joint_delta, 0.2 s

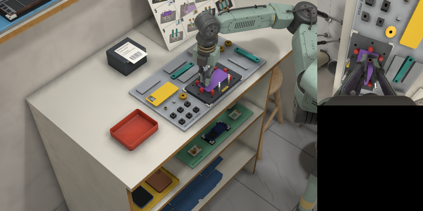R joints 56 101 -74 119 107 -99 -42, 629 33 915, 0 0 -100, 96 30 0, 11. Torso joints 604. Base. Camera -127 984 2080, 50 -46 -73, -72 -69 -5

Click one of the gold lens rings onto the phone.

R499498497502497502502498 B500500500
